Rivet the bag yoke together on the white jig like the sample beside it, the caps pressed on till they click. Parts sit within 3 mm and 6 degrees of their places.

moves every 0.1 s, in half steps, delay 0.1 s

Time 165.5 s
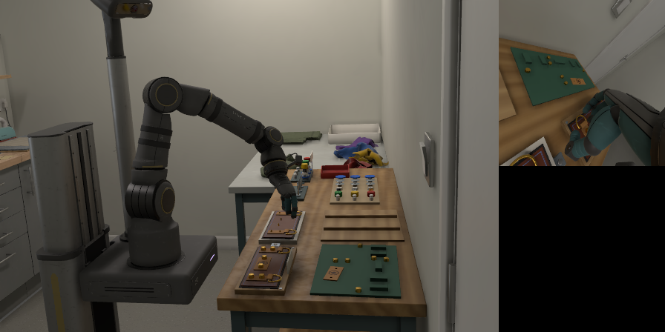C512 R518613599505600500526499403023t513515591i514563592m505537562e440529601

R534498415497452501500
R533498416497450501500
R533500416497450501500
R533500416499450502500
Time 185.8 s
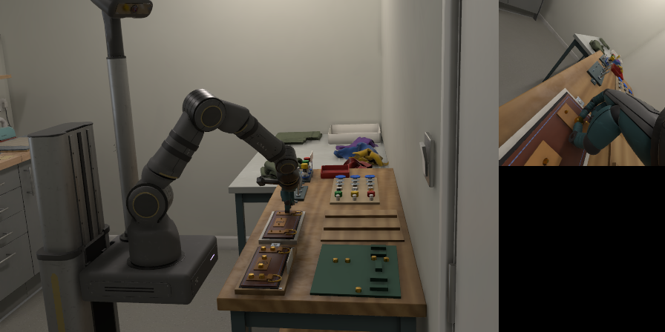C512 R519630663500600500518500598003t515527590i515549591m505537557e466540595

hold
R501500498
hold
hold
Rt500501500
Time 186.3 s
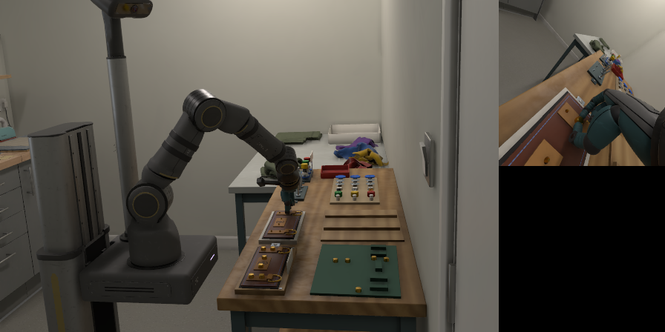C512 R519630663500600500518500598003t515527590i515549591m505537557e467540595

Rt499500500i500499500
Rt500499500i500501500
Rt500498500i500502500
Rt501498500i500503500
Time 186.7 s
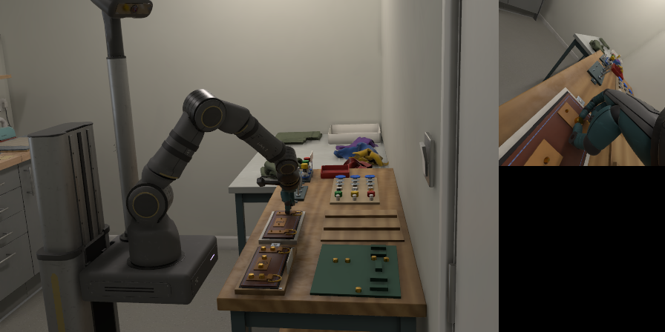C512 R519630663500600500518500598005t515525591i515550592m505537557e467540595

Rt500497500i499503500
Rt500499500i499504500m500500502
Rm500500503
Rm500500504
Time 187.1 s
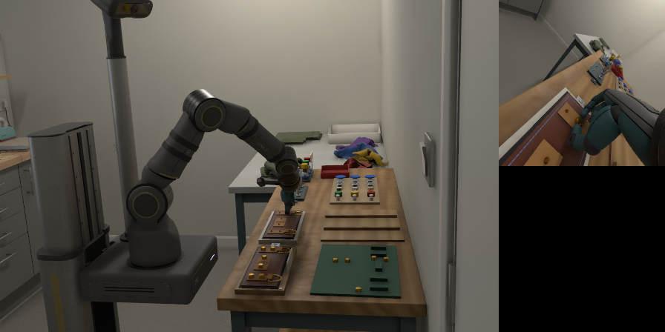C512 R519630663500600500518500598009t515524591i515554592m505536559e467540595

hold
Rm500500502
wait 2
R499492497
R499486497
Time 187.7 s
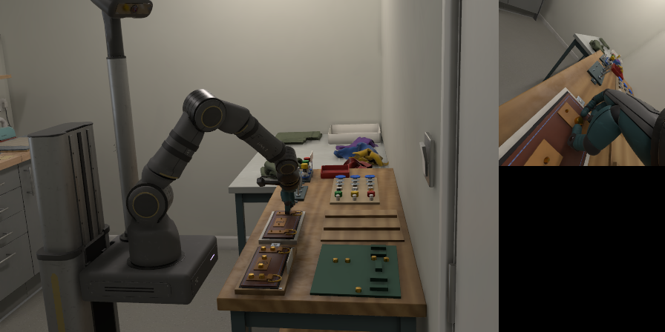C512 R519630663500600500518500598009t515524591i514555592m505536562e466540595

R498482499502500501500
R498482499
R498486499
hold
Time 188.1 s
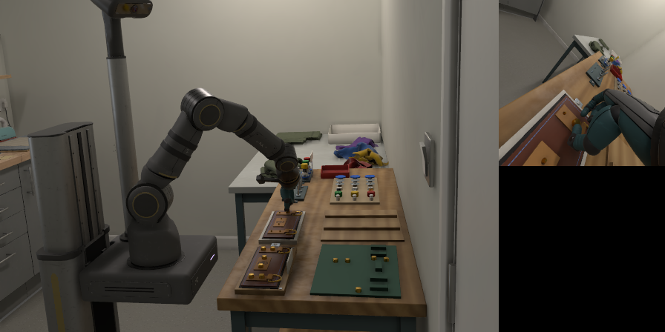C512 R519628663500600500518500598009t515524591i514555592m505536562e465539595

hold
R501498498t500503500i500497500
Rt500505500i501495500
Ri501495500
Ri501495500
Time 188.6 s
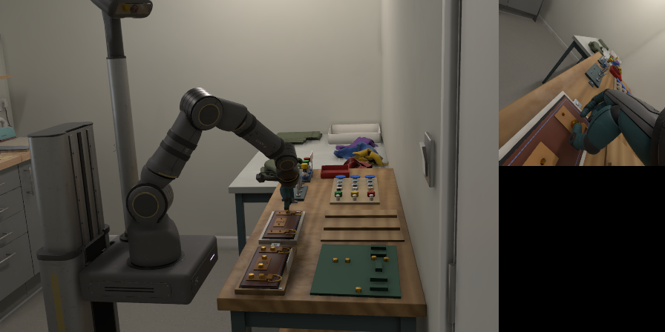C512 R519627663500600500518500598004t515527591i515551592m505536562e465539595

Ri500495500
Rt500501500i500495500
Rt500503500i501495500
Rt500504500i501496500
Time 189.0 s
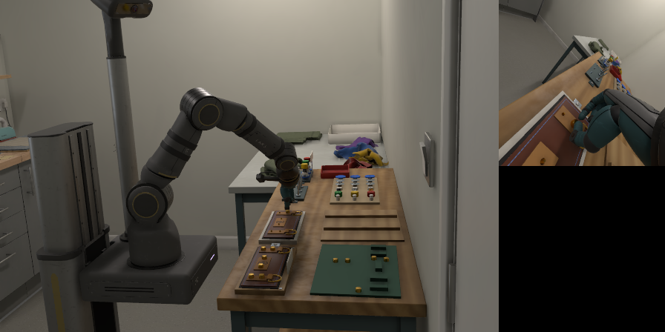C512 R519627663500600500518500598000t515529591i516546592m505536562e465539595

Rt500504500
Rt500504500
Rt500505499i500499499
R501504498t500503498i500496498
